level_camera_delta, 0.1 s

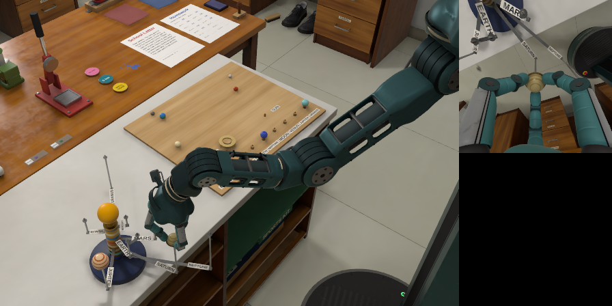R -113 958 729, -1 100 0, 100 1 -4, 25, tips 0 -21 152, 18 10 152, -18 11 151. Base. Camera 1167, 1 69 73, 100 -2 0

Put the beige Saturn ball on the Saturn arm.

R500503501500500500485t500506498i492495497m507496497 B500500500
